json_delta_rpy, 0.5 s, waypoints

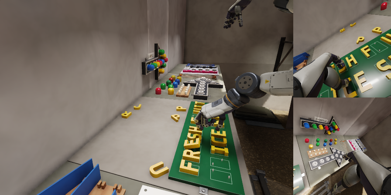R 516 57 461, 0 0 -100, 100 0 0, 96, tips 15 -12 123, 21 106 124, 4 106 125, -13 107 122, -28 104 102. L 149 409 72, 13 -9 -99, -57 -82 0, 41, tips 15 -19 124, 24 -74 125, 6 -76 126, -10 -40 66, -21 -39 59. Base. Camera -345 784 413, 91 -22 -34, -25 -97 -3

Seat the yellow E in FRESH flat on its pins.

{"right": {"position": {"x": 0.1, "y": 1.9, "z": -0.1}, "rotation": {"roll": -0.1, "pitch": 0.0, "yaw": 0.0}}, "left": {"position": {"x": -20.8, "y": 94.6, "z": -5.4}, "rotation": {"roll": 5.0, "pitch": 7.4, "yaw": 0.3}, "grip": 0.29, "thumb": {"thumb_x": 0.0, "thumb_y": -6.7, "thumb_z": -0.5}, "index": {"index_x": 0.0, "index_y": 5.7, "index_z": -0.5}, "middle": {"middle_x": 0.0, "middle_y": 7.6, "middle_z": -0.5}, "ring": {"ring_x": -0.1, "ring_y": 0.0, "ring_z": 0.2}, "little": {"little_x": 0.3, "little_y": 0.5, "little_z": -0.6}}}
